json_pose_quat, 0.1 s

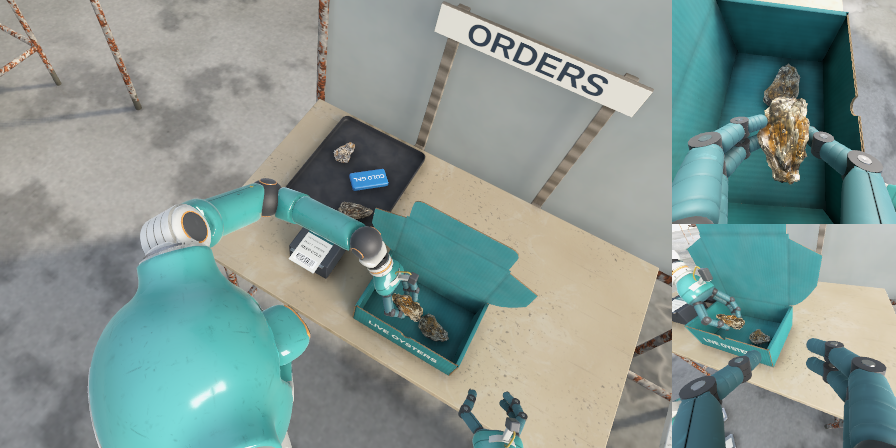R 495 -255 1005, 49 71 -50, 83 -56 0, 50, tips 0 -34 145, 12 33 147, -12 33 147. L 476 25 876, 33 -48 -81, -80 -60 3, 37, tips 0 28 145, 12 -26 146, -12 -26 146. Base. Camera 82 -283 2031, 25 44 -86, 91 -40 5
{"right": {"position": [0.495, -0.255, 1.005], "rotation": [0.233, -0.766, -0.406, -0.441], "gripper": 0.050, "thumb": [0.000, -0.034, 0.145], "index": [0.012, 0.033, 0.147], "middle": [-0.012, 0.033, 0.147]}, "left": {"position": [0.476, 0.025, 0.876], "rotation": [0.148, 0.853, -0.422, 0.268], "gripper": 0.037, "thumb": [0.000, 0.028, 0.145], "index": [0.012, -0.026, 0.146], "middle": [-0.012, -0.026, 0.146]}, "base": [0.000, 0.000, 0.000]}

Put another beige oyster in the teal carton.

{"right": {"thumb": [0.000, -0.035, 0.146]}, "left": {"position": [0.478, 0.023, 0.840], "rotation": [0.150, 0.853, -0.420, 0.270], "gripper": 0.022, "thumb": [0.000, 0.013, 0.141], "index": [0.012, -0.016, 0.143], "middle": [-0.012, -0.014, 0.143]}}
